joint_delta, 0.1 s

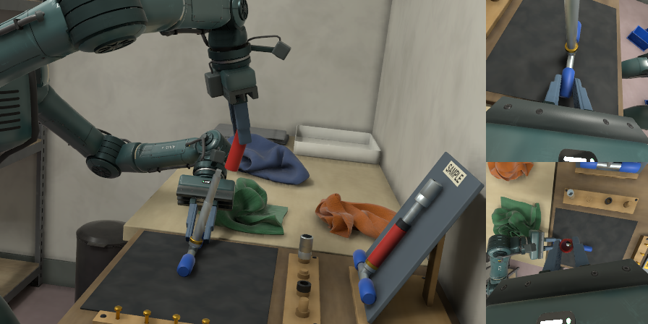R joints 120 25 -103 89 -72 77 54, 513 -56 238, 25 15 -96, 16 -98 -11, 22. L joints 43 26 -42 90 -92 83 -58, 460 29 19, -14 -72 -67, -98 19 0, 23. Torso joints 309. Base. Camera 379 -1041 420, 14 96 -23, 99 -12 10

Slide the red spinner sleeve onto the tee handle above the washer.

R508508503538500497530478 L499500500500500499500477 B500500500
